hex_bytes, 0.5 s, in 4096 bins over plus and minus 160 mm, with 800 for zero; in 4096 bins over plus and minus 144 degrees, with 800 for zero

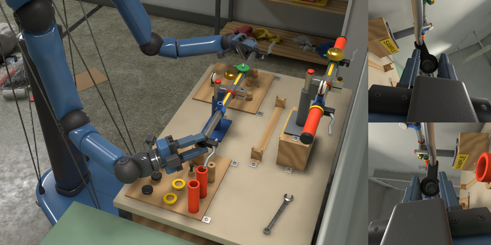R 39 918 1012, 94 -18 29, 23 97 -13, 32. L 254 917 1518, 36 -36 -86, -48 -86 16, 33. Base. Camera 1088, -1 64 77, 100 1 0

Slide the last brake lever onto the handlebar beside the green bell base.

6D87EF8FB80E7BE80DFFF6F48089117E57C07E4FC5800800800
